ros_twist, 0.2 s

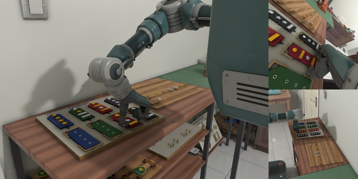R 401 -1 869, 0 0 -100, -1 -100 0, 24, tips 16 20 107, 17 73 108, 7 44 69, -10 40 62, -22 39 55. Base. Camera -37 399 1175, 70 -65 -30, -68 -73 -1

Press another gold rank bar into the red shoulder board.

twist: {linear: {x: -0.002, y: -0.001, z: 0.001}, angular: {x: 0.00, y: 0.00, z: 0.00}}
gripper: {position: 0.024}
thumb: {thumb_x: 0.000, thumb_y: 0.000, thumb_z: 0.000}
index: {index_x: 0.000, index_y: 0.000, index_z: 0.000}
middle: {middle_x: 0.000, middle_y: -0.002, middle_z: 0.009}
ring: {ring_x: 0.000, ring_y: 0.000, ring_z: 0.006}
little: {little_x: 0.000, little_y: 0.002, little_z: 0.007}
cmd_vel: {linear: {x: 0.000, y: 0.000}, angular: {z: 0.00}}
